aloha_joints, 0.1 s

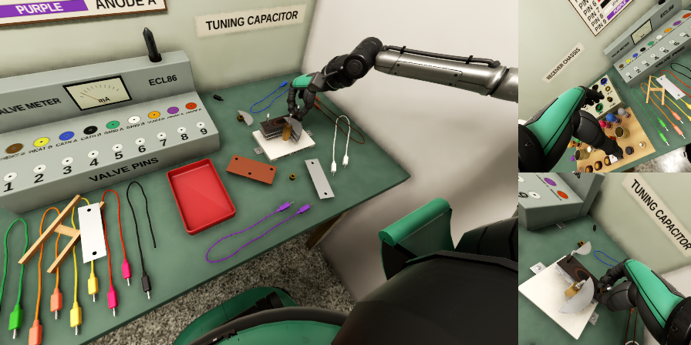R joints 105 87 -108 109 77 -42 16, 505 -382 871, 0 0 -100, 98 20 0, 6, tips 15 36 125, 24 57 126, 7 58 125, -9 40 63, -21 39 57. L joints 85 127 -52 140 105 -65 20, 319 378 1071, 0 0 -100, -100 0 0, 96, tips 15 12 123, 21 -106 124, 4 -106 125, -13 -107 122, -28 -104 102. Torso joints 222. Base. Head -28 47. Camera 133 -37 1261, 49 -32 -81, -46 -89 7
[1.484, 2.225, -0.901, 2.448, 1.831, -1.140, 0.343, 1.00, 0.015, 0.012, 0.123, 0.021, -0.106, 0.124, 0.004, -0.106, 0.125, -0.013, -0.107, 0.122, -0.028, -0.104, 0.102, 1.829, 1.516, -1.889, 1.896, 1.346, -0.739, 0.273, 0.07, 0.015, 0.036, 0.125, 0.024, 0.057, 0.126, 0.007, 0.058, 0.125, -0.009, 0.040, 0.063, -0.021, 0.039, 0.057, 0.222, 0.000, 0.000, 0.000, -0.481, 0.820]

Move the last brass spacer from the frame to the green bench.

[1.483, 2.224, -0.900, 2.447, 1.830, -1.141, 0.344, 1.00, 0.015, 0.012, 0.123, 0.021, -0.106, 0.124, 0.004, -0.106, 0.125, -0.013, -0.107, 0.122, -0.028, -0.104, 0.102, 1.830, 1.516, -1.888, 1.896, 1.349, -0.742, 0.272, 0.00, 0.016, 0.043, 0.123, 0.023, 0.053, 0.124, 0.006, 0.055, 0.124, -0.009, 0.040, 0.061, -0.020, 0.040, 0.055, 0.222, 0.000, 0.000, 0.000, -0.481, 0.820]
